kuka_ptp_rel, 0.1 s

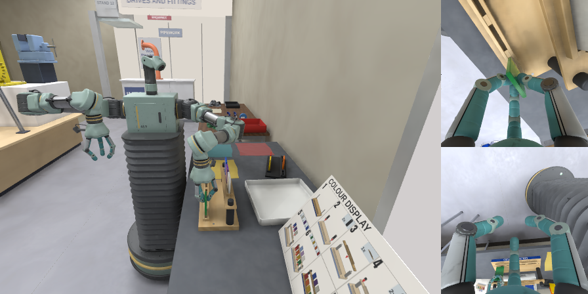R joints 105 39 -88 121 -112 114 83, 401 -150 229, 0 1 -100, -79 61 0, 44, tips 0 -30 146, 26 15 147, -26 15 146. L joints 83 41 -80 82 -139 120 88, 566 297 108, -2 6 -100, 1 100 6, 5, tips 0 14 146, 7 -5 144, -8 -5 145. Torso joints 337. Base. Camera 1294 307 617, -93 7 -37, 7 100 1

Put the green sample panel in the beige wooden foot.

R: GRIP(44.1)
L: PTP_REL {A1 -0.22, A2 0.11, A3 0.04, A4 0.07, A5 -0.01, A6 -0.20, A7 0.06}
L: GRIP(0.0)
